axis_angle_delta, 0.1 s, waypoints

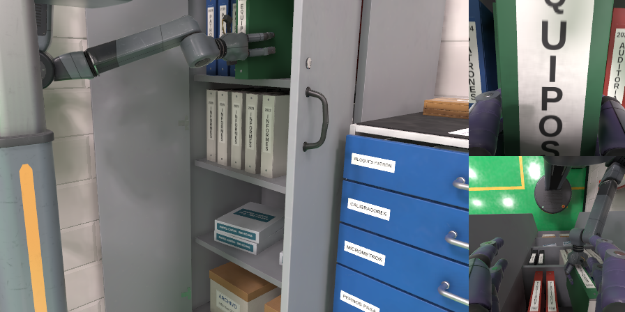R 355 -107 1475, 0 0 -100, 0 100 0, 151, tips 22 -87 176, 22 87 176, -22 87 176, -22 -87 176. L 669 64 1220, 99 -1 13, -1 -100 0, 49, tips 22 35 176, 22 -34 176, -22 -34 176, -22 35 175. Camera -326 -885 1164, 66 71 -23, 74 -68 1

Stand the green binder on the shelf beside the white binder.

right position: 0.0 0.0 0.0
left position: -1.2 -0.1 1.2; rotation: 0.10 0.61 -0.78 0.3; gripper: 3.5; thumb: 0.0 -2.7 -0.9; index: 0.0 3.6 -1.4; middle: 0.0 3.6 -1.3; ring: 0.0 -2.7 -0.8
